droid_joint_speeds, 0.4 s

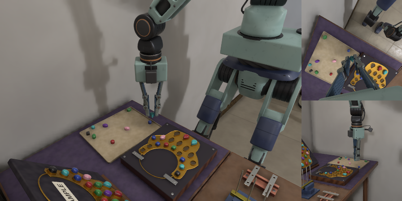R joints -20 58 -53 117 71 45 58, 422 -164 80, 0 0 -100, -70 72 0, 16. Torso joints 351. Base. Camera 843 246 494, -60 -59 -54, -69 72 -3

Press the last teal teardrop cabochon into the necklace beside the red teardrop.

[-0.58, 0.05, -0.03, 0.23, 0.27, -0.04, 1.70, 0.93, 0.003, 0.000, 0.000, 0.000]
